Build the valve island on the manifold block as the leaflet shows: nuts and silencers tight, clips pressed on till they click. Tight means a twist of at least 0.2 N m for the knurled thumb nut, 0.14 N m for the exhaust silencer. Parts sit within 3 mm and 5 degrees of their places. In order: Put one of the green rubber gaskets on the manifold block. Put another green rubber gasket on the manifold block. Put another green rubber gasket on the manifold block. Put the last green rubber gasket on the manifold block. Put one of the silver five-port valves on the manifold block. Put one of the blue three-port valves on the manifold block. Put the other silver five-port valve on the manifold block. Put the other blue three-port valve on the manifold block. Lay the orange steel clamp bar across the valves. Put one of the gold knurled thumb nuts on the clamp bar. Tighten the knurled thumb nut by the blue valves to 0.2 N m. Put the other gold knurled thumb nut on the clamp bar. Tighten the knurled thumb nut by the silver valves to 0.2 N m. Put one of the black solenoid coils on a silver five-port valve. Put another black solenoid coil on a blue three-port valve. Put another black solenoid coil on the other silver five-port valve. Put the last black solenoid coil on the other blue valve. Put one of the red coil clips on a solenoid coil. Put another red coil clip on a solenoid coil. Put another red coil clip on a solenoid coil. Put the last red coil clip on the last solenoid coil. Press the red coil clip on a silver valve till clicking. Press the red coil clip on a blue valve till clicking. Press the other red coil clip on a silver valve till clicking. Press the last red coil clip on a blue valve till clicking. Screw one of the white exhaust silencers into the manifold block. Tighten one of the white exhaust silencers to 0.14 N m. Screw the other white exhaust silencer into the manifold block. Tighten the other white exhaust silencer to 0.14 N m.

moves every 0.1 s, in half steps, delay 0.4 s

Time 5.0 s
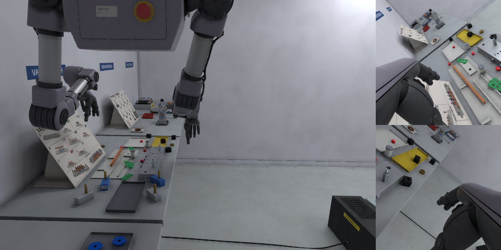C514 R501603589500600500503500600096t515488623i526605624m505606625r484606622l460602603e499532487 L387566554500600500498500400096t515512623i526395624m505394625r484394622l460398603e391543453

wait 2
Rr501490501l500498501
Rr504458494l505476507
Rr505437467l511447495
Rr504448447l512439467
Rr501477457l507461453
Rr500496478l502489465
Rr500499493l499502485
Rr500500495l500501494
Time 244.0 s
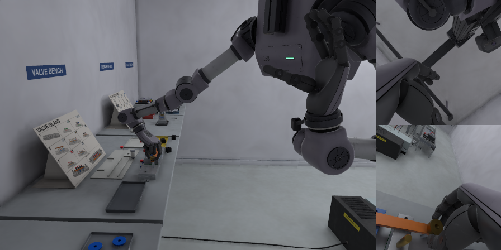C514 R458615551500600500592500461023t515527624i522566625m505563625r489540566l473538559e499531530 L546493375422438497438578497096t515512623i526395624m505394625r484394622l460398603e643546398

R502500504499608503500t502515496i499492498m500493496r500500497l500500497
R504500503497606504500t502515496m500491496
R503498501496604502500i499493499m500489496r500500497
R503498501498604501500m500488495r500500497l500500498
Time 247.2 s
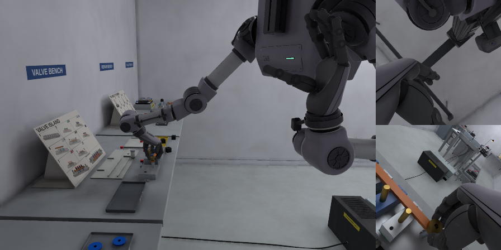C514 R459615551500600500598500522018t515529624i522564625m505560626r488543556l472540551e507541524 L546493375422438497438578497096t515512623i526395624m505394625r484394622l460398603e643546398

Rt500502500i500499500m500499500
Rt500499500i500500501m500501500
R499498503500496500500i500501500
R498498501500486500500m500501500
R500500500500464500500t500499500i500501500
R500500500500438500500t500497500i500504500m500503499
R500502500500416500500t500493500i501507500m500510499r500498504l500499503
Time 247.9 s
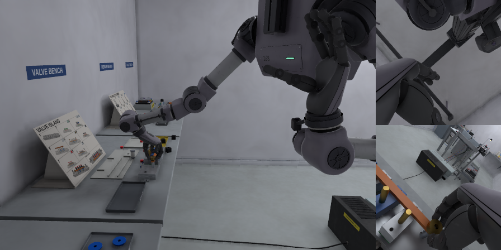C514 R459615551500600500598500522021t515527624i522565626m505562626r488543556l472540551e506541524 L546493375422438497438578497096t515512623i526395624m505394625r484394622l460398603e643546398

R500502500501400502500t500495500m500511498r500499505l500499504
R502502499501394502500t500498500i500502500m500508499r500499505l500499505
R502502499500394500500m500501500r500499505l500499504
R500500500500394500500i500499500r500499505l500499504
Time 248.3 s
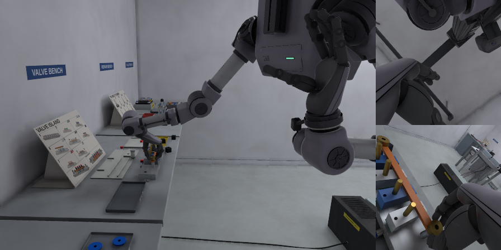C514 R458615552501600500584500554026t515526624i522568625m505565626r488543556l472540551e512545523 L546493375422438497438578497096t515512623i526395624m505394625r484394622l460398603e643546398

R500500500501396502500r500499504
R502502499501394502500m500499500
R500502500498394501500m500499500
R501500502498394501500
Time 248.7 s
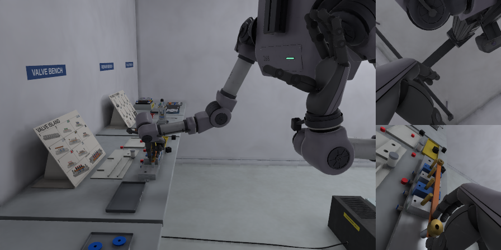C514 R458615552501600500521500598035t515522624i523571625m505573625r489541563l473538557e532556524 L546493375422438497438578497096t515512623i526395624m505394625r484394622l460398603e643546398

R501500502498396501500
R500500500496394502500
R497500499496394502500
R498500501496396502500
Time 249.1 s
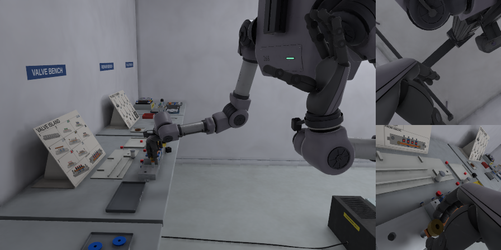C514 R458615552501600501444500583034t515522624i523571625m505572625r489540566l473538559e551559534 L546493375422438497438578497096t515512623i526395624m505394625r484394622l460398603e643546398

R501500502496400500500
R499498503496408500500
R499498503497412499500
R498498501497414499500
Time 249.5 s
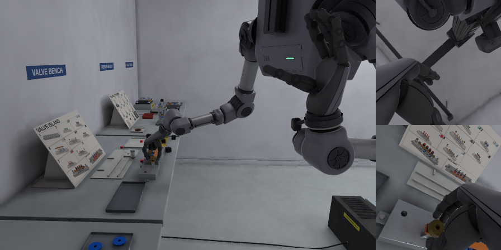C514 R458615551501600502402501517034t515522624i523571625m505571625r489540566l473538559e562551552 L546493375422438497438578497096t515512623i526395624m505394625r484394622l460398603e643546398

R498498501497414499500
R498498501496412497500
R497496499496404497500
R496496497496396497500
